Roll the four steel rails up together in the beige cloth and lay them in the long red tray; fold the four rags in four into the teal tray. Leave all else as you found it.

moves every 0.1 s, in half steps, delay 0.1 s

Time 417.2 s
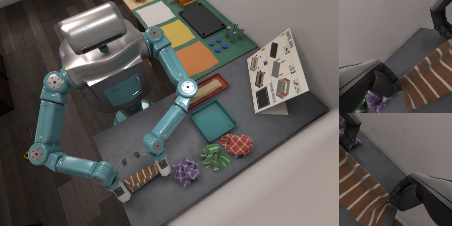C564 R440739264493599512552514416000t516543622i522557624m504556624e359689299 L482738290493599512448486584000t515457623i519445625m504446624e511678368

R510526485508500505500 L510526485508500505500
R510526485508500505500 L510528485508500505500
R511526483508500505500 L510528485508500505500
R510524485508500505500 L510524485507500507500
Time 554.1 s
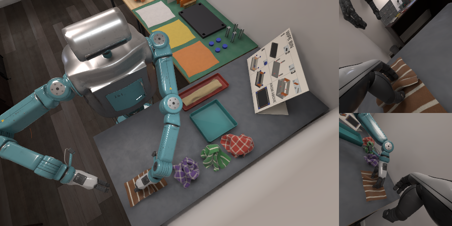C564 R415711271516598493591482462059t515510624i521584625m504584625e319665311 L459750275499600499586502552038t516474623i521422625m504419625e493686354

L503510502t499515501i500493500m500495500
Lt499518501i500491500m500494500
Lt500519501i500491500m500494500
Lt500517500i500494500m500496500
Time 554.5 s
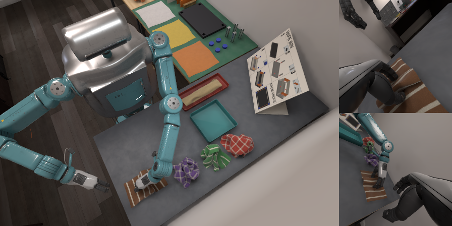C564 R415711271516598493591482462059t515510624i521584625m504584625e319665311 L459750275499600499586502552053t514483624i521416625m504415625e493686354

Lt501514500i500498500m500497501
Lt501511500i500501500
Lt501499501m500500501
Lt501486500i500506500m500503500
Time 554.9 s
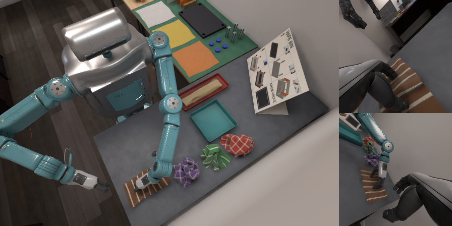C564 R415711271516598493591482462059t515510624i521584625m504584625e319665311 L459750275499600499586501552070t514498624i521413625m504413625e493686354

Lt502475499i500513500m500506500
Lt503465495i500519498m500510498
Lt503467493i500519497m500512498
Lt502480496m500511499
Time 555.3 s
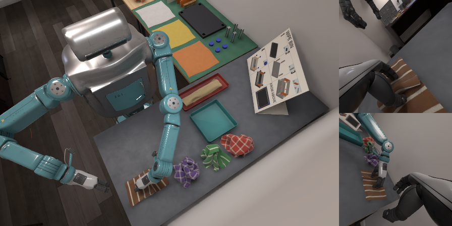C564 R415711271516598493591482462059t515510624i521584625m504584625e319665311 L459750275499600499586501552033t516472622i521427624m504421624e493686354

Lt500497500i500506500m500508500
Lt499506503i500501501m500504501
Lt499508503m500503501
Lt499507502i500498501m500501501
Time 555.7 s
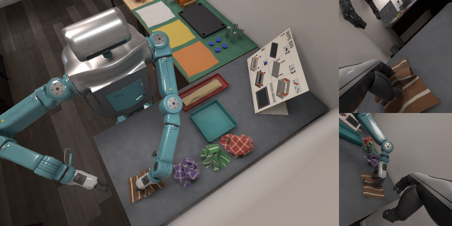C564 R415711271516598493591482462059t515510624i521584625m504584625e319665311 L459751275498600499586502552016t517464621i521436623m504430624e493687354

Lt499510502i500493501m500497501
Lt499517503i500487502m500492502
Lt499518503i500486502m500490502
Lt500518502i500488501m500491501
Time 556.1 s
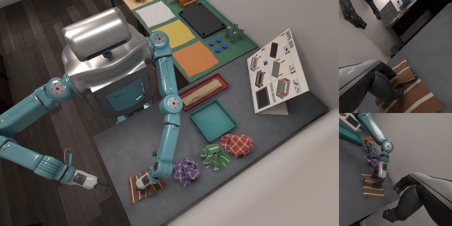C564 R415711271516598493591482462059t515510624i521584625m504584625e319664311 L459750275498600499586502552030t515473623i521429625m504427625e493686354

Lt500516501i500491501m500493501
Lt501514500m500495500
Lt501511500i500498500
Lt501502500m500499500
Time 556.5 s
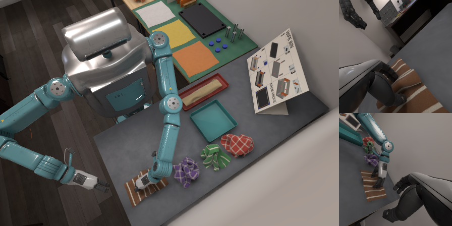C564 R415711271516598493591482462059t515510624i521584625m504584625e319665311 L459750275499600499586502552052t514486624i521419626m504419625e493686354

Lt501488499i500505499m500503499
Lt502476497i500512499m500507499
Lt503465493i500519497m500511498
Lt503471493i500517497m500510499
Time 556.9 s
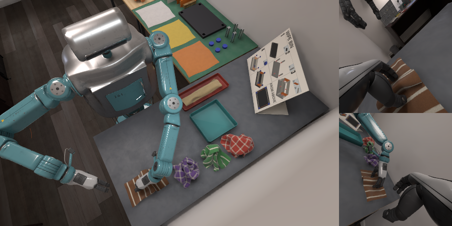C564 R415711271516598493591482462059t515510624i521584625m504584625e319665311 L459750275499600499586501552037t515475623i521425625m504423624e493686354

Lt501486496i500511498m500508499
Lt499501501i500502500m500504500
Lt499508504i500498501m500502501
Lt499509504
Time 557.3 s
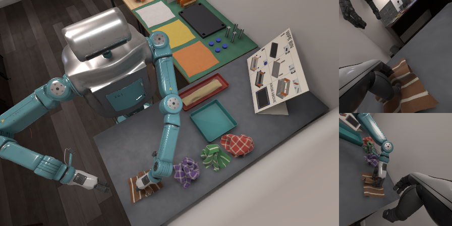C564 R415711271516598493591482462059t515510624i521584625m504584625e319665311 L459751275498600499586502552008t517457619i521437623m504432623e493687354

Lt499508504i500496502m500500502
hold
Lt500505502
Lt500504501m500500501
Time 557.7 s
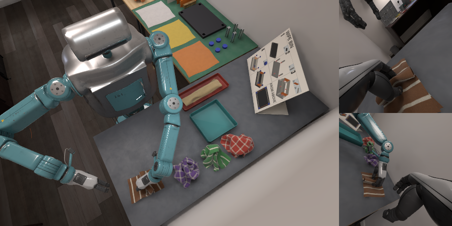C564 R415711271516598493591482462059t515510624i521584625m504584625e319664311 L459750275498600499586502552015t516464623i521435624m504433624e493687354

hold
L503506502t500497499i500502500m500502500
L502504501t501488496i500508498m500505499
L500500500t502480492i500513496m500508497
L500494500m500507498
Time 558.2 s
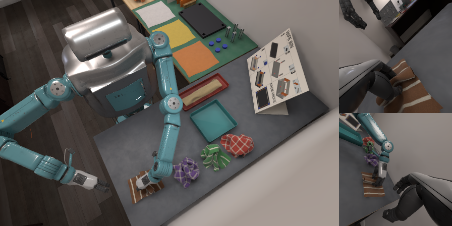C564 R415711271516598493591482462059t515510624i521584625m504584625e319665311 L459750275499600499586502552003t516456620i521441623m504437623e493687354

Lt501488495i500508497
Lm500504499
L500500500t501488495i499509497
Lt501487495i499510497m500505499
hold
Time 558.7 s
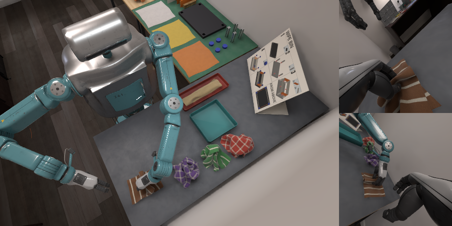C564 R415711271516598493591482462059t515510624i521584625m504584625e319665311 L459750275499600499586501552000t516455620i521440623m504440623e494686354

Li500511497
Lt502486494i500512496m500505498
Lm500506498
Lt501485493i499513495
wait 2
L498500499
hold
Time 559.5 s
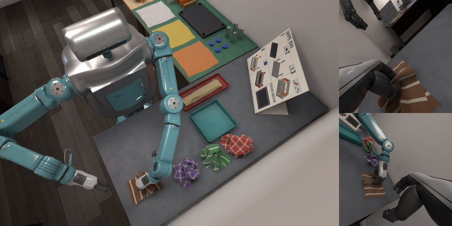C564 R415711271516598493591482462059t515510624i521584625m504584625e319665311 L459750275499600499586501552000t516455621i521440624m504441624e493686354

hold
hold
L500492500
L500482500
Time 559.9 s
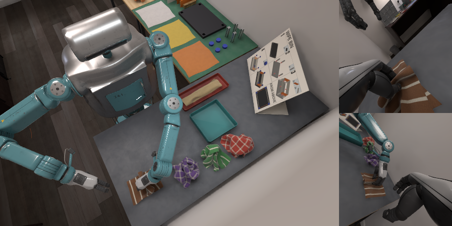C564 R415711271516598493591482462059t515510624i521584625m504584625e319665311 L459749275499600499586502552000t516455621i521440624m504441624e494686354

L500478500
L500478500
L501474503499500502500
L501468506
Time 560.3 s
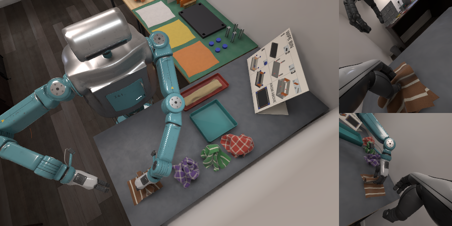C564 R415711271516598493591482462059t515510624i521584625m504584625e319665311 L459745275499600499586502552000t516455621i521440624m504441624e497684354

L499460509499500502500
L499454513499498502500
L499450516500498504500e546478510
L499452521
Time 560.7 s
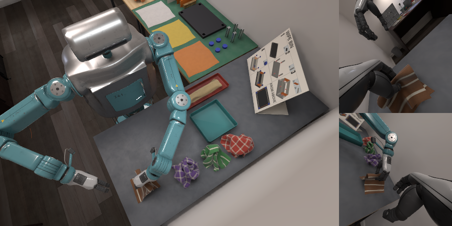C564 R415711271516598493591482462059t515510624i521584625m504584625e319665311 L459736277497600498585503553000t516455621i521440624m504441624e506681356

L499458532498500503500
L500462545498500503500
L503468556498500503500
L502474565500500504500
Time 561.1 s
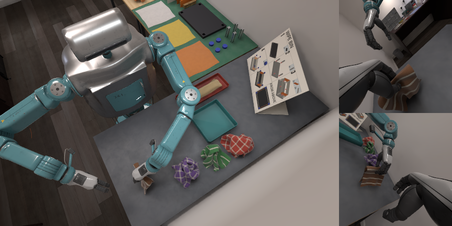C564 R415711271516598493591482462059t515510624i521584625m504584625e319665311 L459727285495600496585506553000t516455621i521440624m504441624e518678361

L504478569
L510480567501500503500
L522484563500500504500e552492545
L535490557
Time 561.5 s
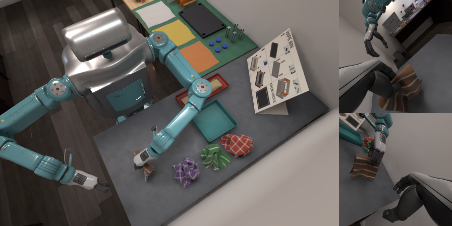C564 R415711271516598493591482462059t515510624i521584625m504584625e319665311 L460722300493600495584509553000t516455621i521440624m504441624e530677370

L546496555499500502500
L547500549499502502500
L531500529
L511500509502500501500
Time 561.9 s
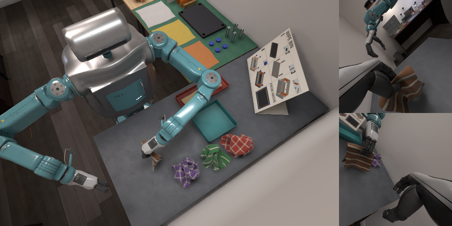C564 R415711271516598493591482462059t515510624i521584625m504584625e319665311 L469721310491599494584511553000t516455621i521440624m504441624e539678381

L500502500
hold
hold
hold
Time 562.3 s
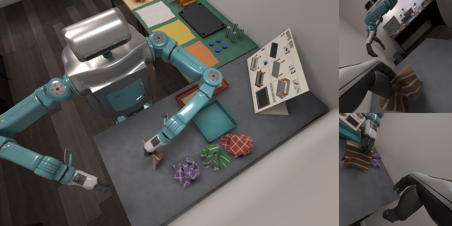C564 R415711271516598493591482462059t515510624i521584625m504584625e319665311 L470721311491599494584511553000t516455621i521440624m504441624e539678381

hold
hold
hold
hold
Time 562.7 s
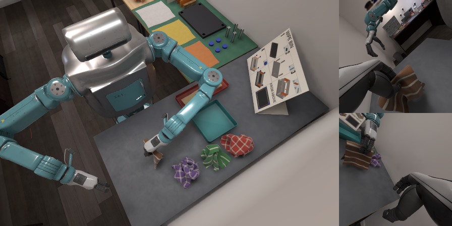C564 R415711271516598493591482462059t515510624i521584625m504584625e319665311 L470721311491599495584511553000t516455621i521440624m504441624e539678381

hold
hold
hold
hold
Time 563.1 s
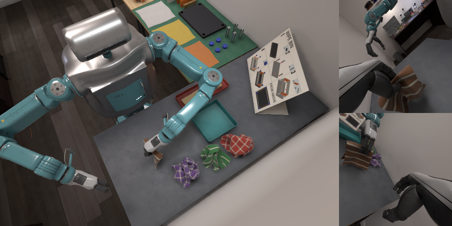C564 R415711271516598493591482462059t515510624i521584625m504584625e319665311 L470721311491599494584511553000t516455621i521440624m504441624e539678381

hold
hold
hold
hold
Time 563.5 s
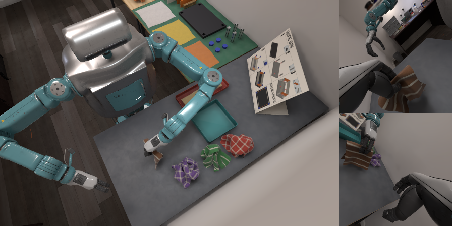C564 R415711271516598493591482462059t515510624i521584625m504584625e319665311 L470721311491599494584511553000t516455621i521440624m504441624e539678381

hold
hold
hold
hold
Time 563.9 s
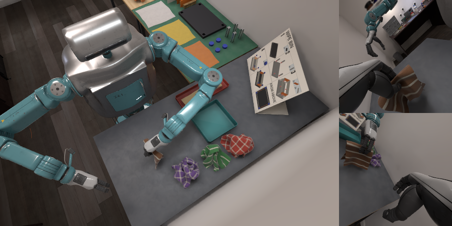C564 R415711271516598493591482462059t515510624i521584625m504584625e319665311 L470721311491599494584511553000t516455621i521440624m504441624e539678381

hold
hold
hold
hold
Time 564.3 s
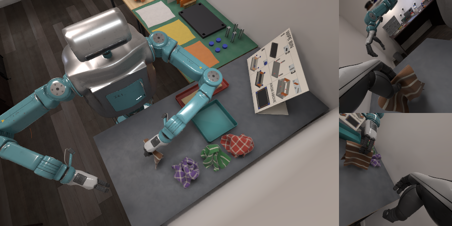C564 R415711271516598493591482462059t515510624i521584625m504584625e319665311 L470721311491599494584511553000t516455621i521440624m504441624e539678381

hold
L524494522505488496500
L549488542507474493500
L557484552508468491500e539468558
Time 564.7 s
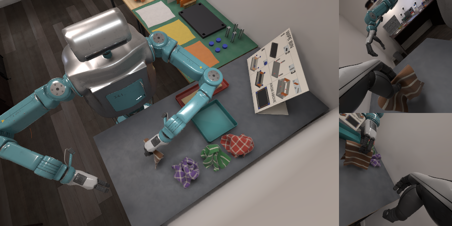C564 R415711271516598493591482462059t515510624i521584625m504584625e319665311 L473720314493600496581508558000t516455621i521440624m504441624e543676386

L557484552510470492500e535468557
L556486549510470492500e531472557
L556488549510470492500
L556486549510470492500
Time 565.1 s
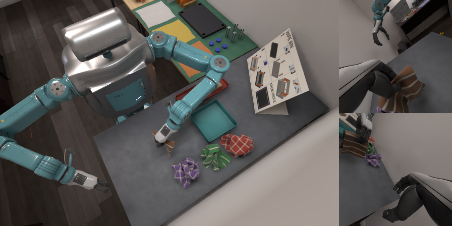C564 R415711271516598493591482462059t515510624i521584625m504584625e319665311 L486717325500600501566499576000t516455621i521440624m504441624e550670398

L555486551510468492500
L554488550511468493500
L552490549513468494500
L550492548515468495500
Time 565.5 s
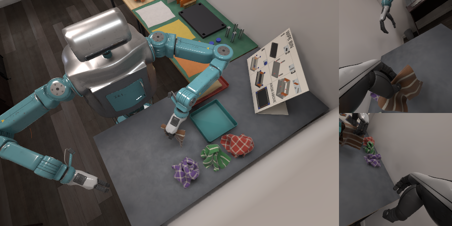C564 R415711271516598493591482462059t515510624i521584625m504584625e319665311 L498715336504600509546490588000t516455621i521440624m504441624e553666411

L547492549514466497500
L547492549514466497500
L547492549514468497500
L547492549514468497500
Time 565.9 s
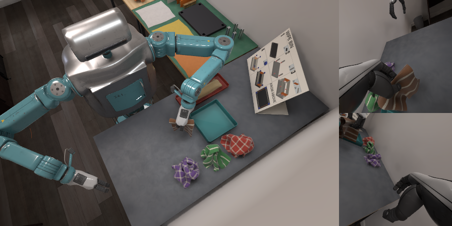C564 R415711271516598493591482462059t515510624i521584625m504584625e319665311 L507713346503598518525481595000t516455621i521440624m504441624e554664419

L547492549515466498500e499482544
L547492549515466498500
L545494549514468497500
L540498549511470497500
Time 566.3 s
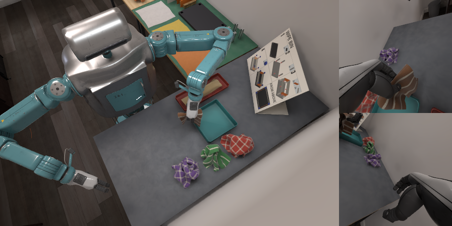C564 R415711271516598493591482462059t515510624i521584625m504584625e319664311 L517711357498596529501471596000t516455621i521440624m504441624e554661430

L536500548509470501500
L530502550509470501500
L529502549509472501500
L529502549506474501500
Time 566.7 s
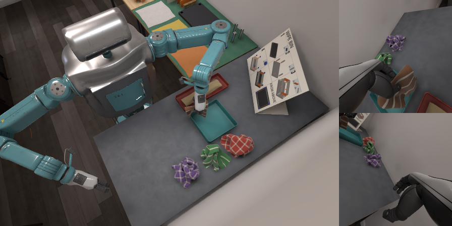C564 R415711271516598493591482462059t515510624i521584625m504584625e319664311 L526711369490593535477464590000t516455621i521440624m504441624e552661443

L529502549506474501500
L527504547506474501500
L526506542506476501500
L520512532504480500500
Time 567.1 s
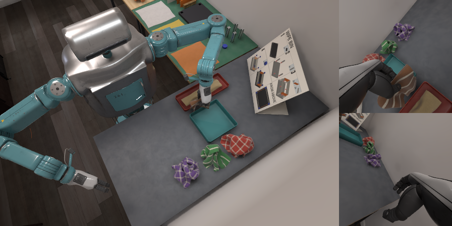C564 R415711271516598493591482462059t515510624i521584625m504584625e319664311 L531712379482592536461460583000t516455621i521440624m504441624e548661454

L515518521503486499500
L510522511500492500500
L507524504500496500500
L506526499498498499500
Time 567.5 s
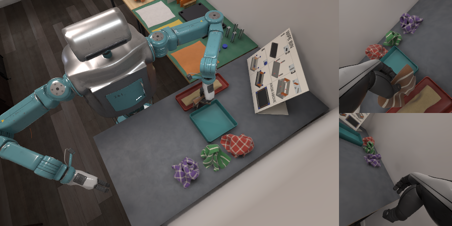C564 R415711271516598493591482462059t515510624i521584625m504584625e319664311 L534715383479591535453459578000t516455621i521441624m504441624e547661457

L506526494498498499500
L509526489497498498500
L512526484
L512526481497500498500
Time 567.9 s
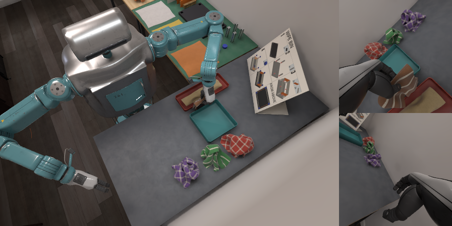C564 R415711271516598493591482462059t515510624i521584625m504584625e319664311 L536722381479592534452460578000t516455621i521440624m504441624e547662456

L513526480
L514524478497500498500
L514524478497500498500
L514524478497500498500
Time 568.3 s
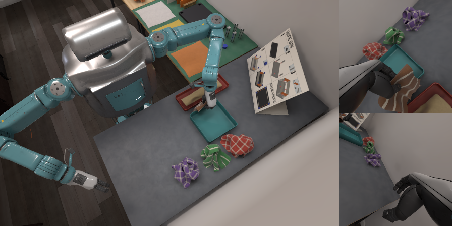C564 R415711271516598493591482462059t515510624i521584625m504584625e319664311 L539727377480593532451462579000t516455621i521440624m504441624e549663452

L515522476498498496500
L515520476497500498500
L515522476497500498500
L516520475497500498500
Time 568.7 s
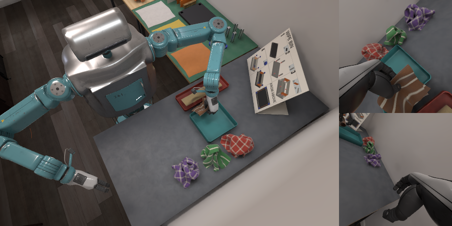C564 R415711271516598493591482462059t515510624i521584625m504584625e319664311 L542731372481593530451464579000t516455621i521440624m504441624e550665449

L516520475
L516520475
L518520476e507502474
L518518476
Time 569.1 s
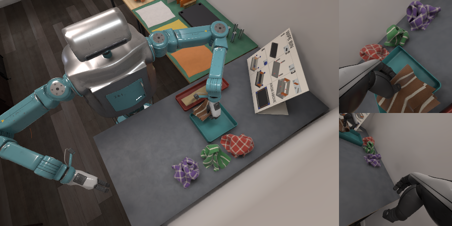C564 R415711271516598493591482462059t515510624i521584625m504584625e319664311 L545736366482594529450465580000t516455621i521440624m504441624e552667442

L516516475498500499500
L515518476
L515516476497500498500
L515514476
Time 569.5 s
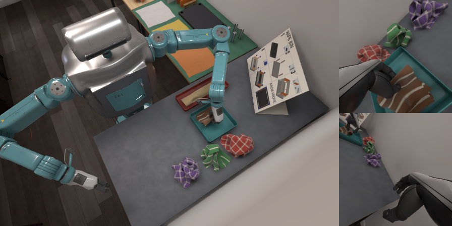C564 R415711271516598493591482462059t515510624i521584625m504584625e319664311 L549740361482594529450466580000t516455621i521440624m504441624e553668438

L515514476497500498500
L515514476
L514512478497500498500
L508508486
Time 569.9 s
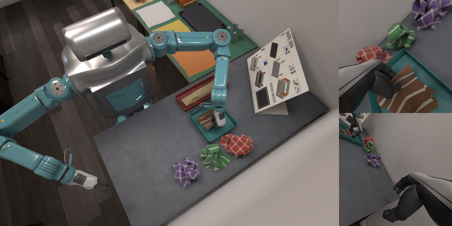C564 R415711271516598493591482462059t515510624i521584625m504584625e319664311 L552743356483595527450468580000t516455621i521440624m504441624e553670432

L503502495
hold
hold
hold
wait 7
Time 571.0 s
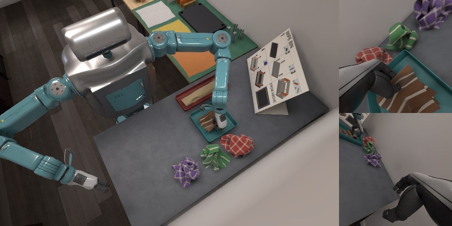C564 R415711271516598493591482462059t515510624i521584625m504584625e319664311 L553744354483595526450469581000t516455621i521440624m504441624e554670432

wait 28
L501502498497500498500t501489496i499509497m500504499
L501504498495500497500t501492497i499508498m500503499
L501504498493500496500t501496499i500506499m500502500
L502504497493500496500t500506501i500501500m500498500
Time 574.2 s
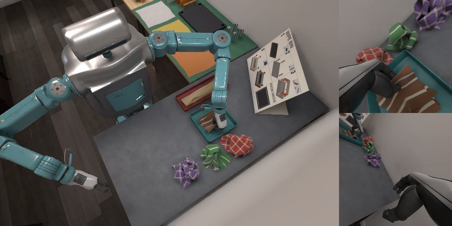C564 R415711271516598493591482462059t515510624i521584625m504584625e319664311 L553744354486596523449473582000t516456622i521441624m504441624e553670433

L502504497493500496500t500514503i500495501m500495501
L502502497492500495500i500496501m500497501
L503500495490500494500t499514502i500492501m500494501
L504500493488500493500t500505500i500498500m500498500
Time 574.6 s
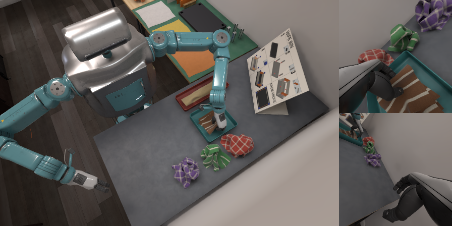C564 R415711271516598493591482462059t515510624i521584625m504584625e319664311 L554745353489598517448480583018t515470624i521436625m504437625e553671435

L504502493488500493500t500507500i500494500m500494500
L504500493488500493500t500501500i500499500m500498500
L504498493488500493500t500506500i500494500m500494500
L503494495490500494500t500502500i500498500m500498500
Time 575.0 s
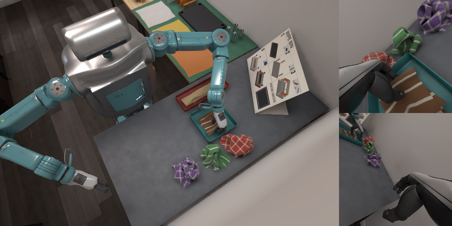C564 R415711271516598493591482462059t515510624i521584625m504584625e319664311 L555745351494599509448489584027t515474624i521432625m504432625e553671436

L502490497492500495500t500506500i500494500m500495500
L502484497492500495500t500502500i500498500m500498500
L501476498493500496500t500505500i500496500m500495500
L500472500495500497500t500502500i500498500m500498500
